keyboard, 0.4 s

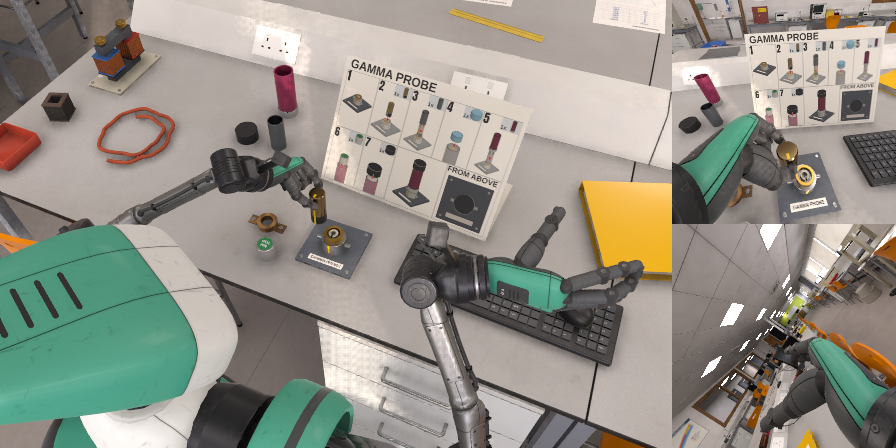R 302 581 432, 83 -17 53, 52 -10 -85, 96, tips 15 -12 123, 21 106 124, 4 106 125, -13 107 122, -28 104 102. L -72 872 777, 53 83 -14, -27 1 -96, 15, tips 16 -27 124, 16 -69 125, 6 -45 63, -10 -43 56, -22 -41 51. Base. Camera 1019, -3 78 63, 100 4 0

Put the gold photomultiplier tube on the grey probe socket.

L> d23 f7 s18 i1 q1 x15
